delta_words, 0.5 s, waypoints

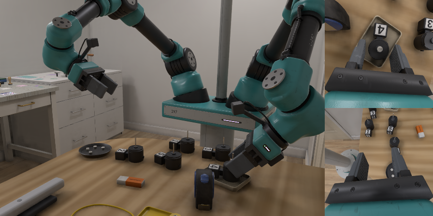R -162 140 797, 80 53 -27, -32 -1 -95, 50. L 173 277 593, -66 72 22, 33 1 94, 52. Camera 1122, 0 24 97, 100 0 0

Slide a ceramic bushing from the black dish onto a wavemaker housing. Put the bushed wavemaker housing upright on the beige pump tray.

R right 0 L right 17 up 82 near 6
